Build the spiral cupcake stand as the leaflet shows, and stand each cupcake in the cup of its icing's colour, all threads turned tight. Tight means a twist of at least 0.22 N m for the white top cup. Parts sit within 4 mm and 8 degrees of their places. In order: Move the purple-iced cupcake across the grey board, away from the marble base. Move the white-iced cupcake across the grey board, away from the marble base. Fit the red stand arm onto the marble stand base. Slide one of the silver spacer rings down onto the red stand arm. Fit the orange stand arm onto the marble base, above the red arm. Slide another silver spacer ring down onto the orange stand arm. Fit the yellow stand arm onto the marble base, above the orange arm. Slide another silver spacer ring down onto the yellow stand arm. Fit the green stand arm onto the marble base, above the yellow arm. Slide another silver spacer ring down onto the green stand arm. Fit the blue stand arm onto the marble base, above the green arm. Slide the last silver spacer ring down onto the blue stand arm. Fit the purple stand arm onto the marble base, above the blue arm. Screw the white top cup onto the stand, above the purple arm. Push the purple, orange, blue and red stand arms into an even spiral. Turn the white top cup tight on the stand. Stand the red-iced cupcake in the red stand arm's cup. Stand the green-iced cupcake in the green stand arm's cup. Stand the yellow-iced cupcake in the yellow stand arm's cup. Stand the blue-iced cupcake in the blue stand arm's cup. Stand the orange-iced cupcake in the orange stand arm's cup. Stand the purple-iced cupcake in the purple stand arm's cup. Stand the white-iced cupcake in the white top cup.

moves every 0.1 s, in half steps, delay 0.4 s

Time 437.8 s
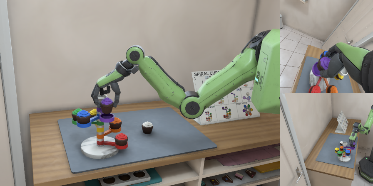C519 R472606504500600500400500496044t515515624i523574625m506573625r490541559e554602501

R500518500
R499512498
R500508500
hold
R500500500
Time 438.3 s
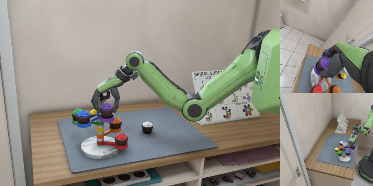C519 R472612504500600500400500496044t514515624i524574626m506574625r490541559e556605501

Rt502505500
hold
hold
hold
Rt500504500i499498500
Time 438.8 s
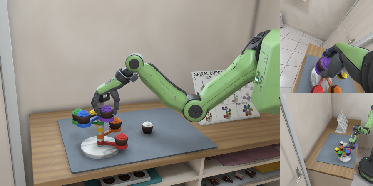C519 R472613504500600500400500496044t514515624i524574626m506574625r490541559e557605501

Rt500501500i500499500m500499500
Rt500499500i500501500m500501500
Rt500498500i500502500m500503500
Rt500497500i500504500m500504500
Rt500495500i500506500m500506500
Rt500488500i500514500m500514500r500499504
Rt500490500i500514500m500514500r500499505
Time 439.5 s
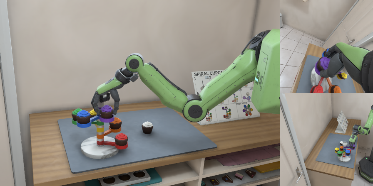C519 R472613504500600500400500496046t515514625i524575626m506574625r490541559e557605501

Rr500499506
hold
R501496502
R501476506497506503500r500500501
R500454515494512507500r500500501
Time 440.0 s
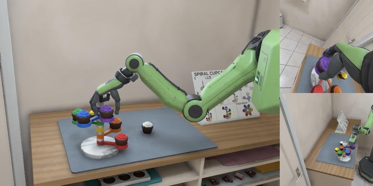C519 R472613504500600500400500496072t515503625i524590626m506589626r490540563e557605501

R505442529495518509500
R514440540493524508500t500501500
R525448550493528508500
R535466561494530505500
R547492573496534500500
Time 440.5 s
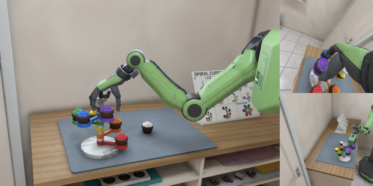C519 R473605507495600498400495504076t515501625i524592626m506592625r490540566e555603503

R557512580497536497500
R561532580500534496500
R562544577501530493500
R561554571503528492500
R558560568502528490500
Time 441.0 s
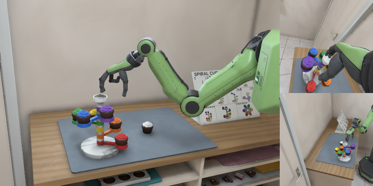C519 R483599524491599494406493534075t515502625i524592626m506592625r490540566e560606516

R555566567502526490500
R554568565505526491500
R551572562504524494500
R548576561504524494500
R544578561502524495500
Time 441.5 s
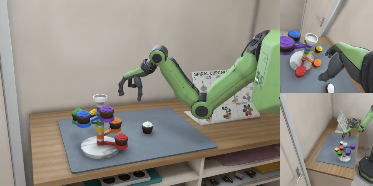C519 R498612542496600497417498556075t515502625i524592626m506592625r490540566e576614530

R541580560503522497500
R536582558502522499500
R531580554500522500500
R525566544499518503500
R517546532499512503500
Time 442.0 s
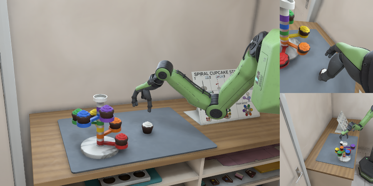C519 R511632558501600500432501574075t515502625i524592626m506592625r490540566e595617540

R508522516
R503506505
hold
hold
hold
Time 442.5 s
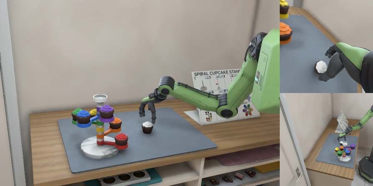C519 R518650570501600500445501583075t515502625i524592626m506592625r490540566e604618543

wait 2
R499516498500496500500t500504500i499496500m500495500
R499532498501494502500
R499542498501492502500t500504500m500495500
R499540498500492500500t500504500i500497500m500495500
R501532497500494500500t500504500i500496500m500495500
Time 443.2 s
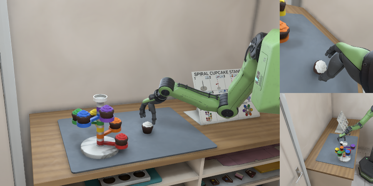C519 R517651570501600500444500583074t515503625i524591626m506591625r490540566e604618543

R500520500500496500500t500504500m500495500
R500512500t500504500i500496500m500495500
Rt500504500i500496500m500495500
Rt500504500i500496500m500495500
Rt500504500i500496500m500495500
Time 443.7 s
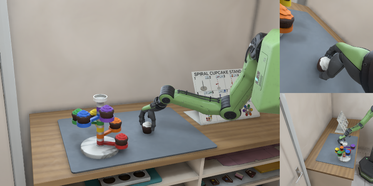C519 R518661570500600500439500579059t515509625i523585626m506582626r490540566e606619541

Rt500499500i500495500m500500499
Ri500495500
R500500500i500495500m500501500
Ri500494500
Rt500505500i500499500m500498500
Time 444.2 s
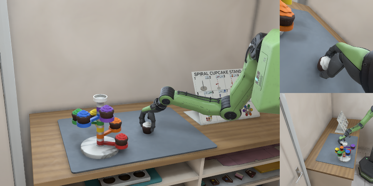C519 R517661570500600500439500579052t515512625i523579626m506578626r490540566e606619541

Rt500508499i500499499m500497499r500500497
hold
Rt500507499i500496499m500497499r500500497
Ri500495500r500500497
Rt500505500
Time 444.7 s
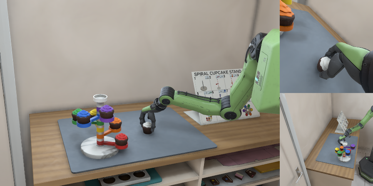C519 R517661570500600500439500579050t515513624i524576626m506577625r490540565e606619541

Rm500497500r500501497
R497496499
R485480491500496500500
R469460481500492500500
R454440473500490500500
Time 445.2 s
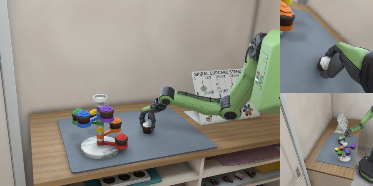C519 R517661570500600500439500579048t515513624i524575626m506576625r490540561e606619541

R445424471500488500500
R440416470500486500500
R443414471500486500500
R446414470500486500500t501507500i499496500m500497500r500501499
R446414470498486501500
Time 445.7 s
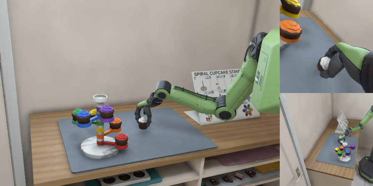C519 R508649565500600500433500574047t515513624i524575626m506576625r490541559e597618539

R448414469498486501500
R450412468501484502500
R451412465501482502500
R451414461499480503500
R449416457498478501500
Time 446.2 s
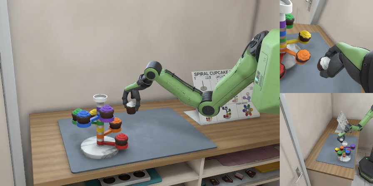C519 R493625557500600500424500565046t515514625i523574626m506575625r490542559e577612535

R449420451500476500500
R445428444501474502500
R445440437501472502500
R446458430500470500500
R449478429499470498500
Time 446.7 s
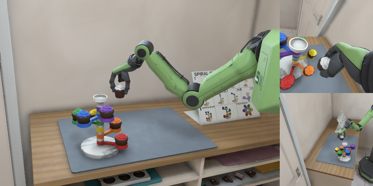C519 R480602547499600500413499549045t516515625i523574626m506575625r490542559e558600529

R458498438499476498500
R469508453500482500500
R486508474500490500500
R496502491
hold
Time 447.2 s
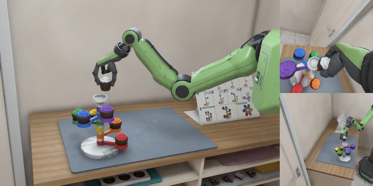C519 R466593529500600500403500525045t516515625i523574626m506575625r490542559e547590518

hold
hold
hold
hold
R500512500
R499526498
